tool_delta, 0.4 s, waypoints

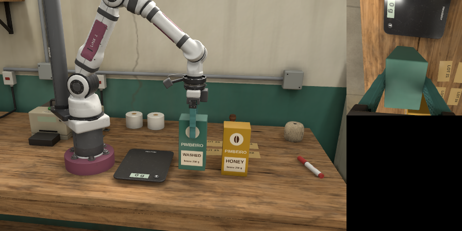R 65 389 963, 0 100 1, 15 -1 99, 59. Camera 551, 0 33 94, 100 0 0

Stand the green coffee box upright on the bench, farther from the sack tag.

R496431525501500500498
